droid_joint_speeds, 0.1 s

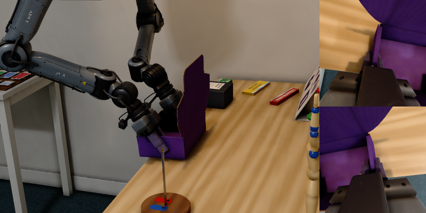R joints -38 8 -25 107 23 -32 3, 268 -142 41, 58 4 -82, 1 -100 -5, 19. L joints -3 27 -78 98 53 -50 32, 271 90 27, 56 0 -83, -1 -100 0, 13. Torso joints 689. Base. Camera 809 -1534 730, -34 87 -35, 94 35 -5

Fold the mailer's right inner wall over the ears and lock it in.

[0.00, 0.00, 0.00, 0.04, 0.01, -0.04, -0.02, 1.00, 0.00, 0.00, 0.00, 0.00, 0.00, 0.00, 0.00, 0.96, 0.000, 0.000, 0.000, 0.00]
